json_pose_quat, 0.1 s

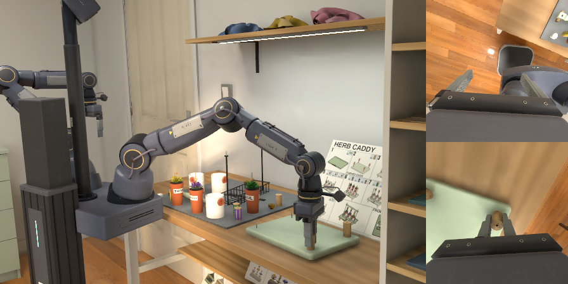R 175 -776 49, -1 -1 -100, -99 -12 1, 23. L 221 268 289, 0 0 -100, 0 -100 0, 110. Base. Camera -984 -1361 564, 77 62 -17, 62 -78 -4
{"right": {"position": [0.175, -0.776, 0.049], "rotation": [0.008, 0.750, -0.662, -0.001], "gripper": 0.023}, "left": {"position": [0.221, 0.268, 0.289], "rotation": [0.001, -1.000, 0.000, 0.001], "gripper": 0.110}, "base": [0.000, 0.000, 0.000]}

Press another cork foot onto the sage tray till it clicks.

{"right": {"position": [0.175, -0.776, 0.044], "rotation": [0.002, 0.749, -0.662, 0.000], "gripper": 0.000}}
